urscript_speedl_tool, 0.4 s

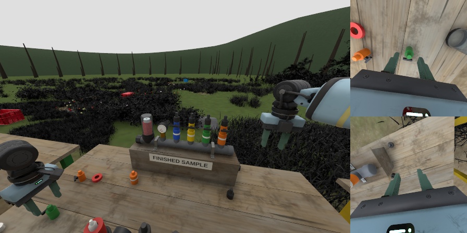R 381 272 386, 1 100 0, 95 -1 -32, 45. L -443 428 267, 1 100 1, -21 1 -98, 49. Base. Camera 502, 0 37 93, 100 0 0

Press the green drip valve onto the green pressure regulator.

speedl(in_tool([0.000, 0.000, 0.000, 0.00, 0.00, 0.00]), a=5) # right
rq_move(151) # right
speedl(in_tool([-0.002, 0.001, 0.097, 0.00, 0.00, -0.03]), a=5) # left
rq_move(141) # left
set_base([0.000, 0.000, 0.000])
